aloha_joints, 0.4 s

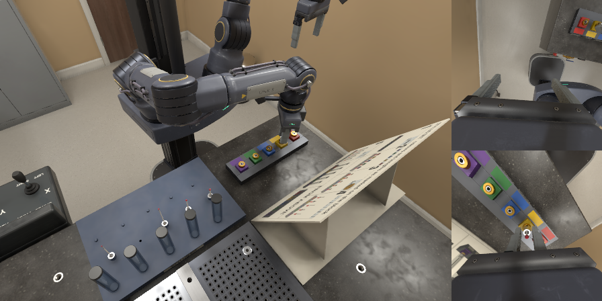R joints 1 67 61 85 -69 85 -154, 464 46 64, 0 0 -100, -74 68 0, 23. L joints -13 -10 -11 109 -22 82 5, 311 301 239, 0 0 -100, 0 -100 0, 110. Torso joints 495. Base. Camera 762 -464 664, -48 43 -77, 67 74 0
[-0.228, -0.180, -0.197, 1.902, -0.389, 1.439, 0.090, 1.00, 0.018, 1.177, 1.062, 1.478, -1.198, 1.482, -2.689, 0.20, 0.495, 0.000, 0.000, 0.000]

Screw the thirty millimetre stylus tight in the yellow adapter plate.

[-0.228, -0.180, -0.197, 1.902, -0.389, 1.439, 0.090, 1.00, 0.017, 1.178, 1.061, 1.478, -1.198, 1.482, -2.692, 0.00, 0.495, 0.000, 0.000, 0.000]
